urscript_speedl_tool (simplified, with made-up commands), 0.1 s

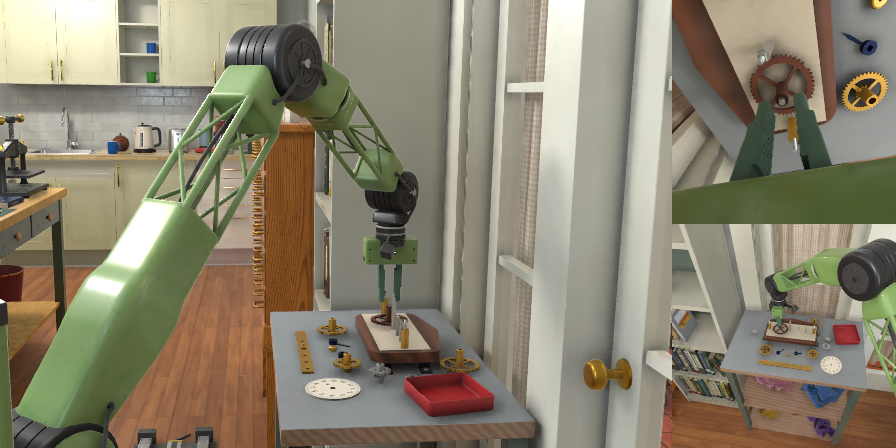R 120 437 1609, 0 100 0, -99 0 -11, 22. Base. Camera 526, 0 16 99, 100 -1 0

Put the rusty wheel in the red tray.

speedl(in_tool([0.003, -0.004, 0.070, 0.00, 0.00, 0.00]), a=5)
rq_move(201)
set_base([0.000, 0.000, 0.00])
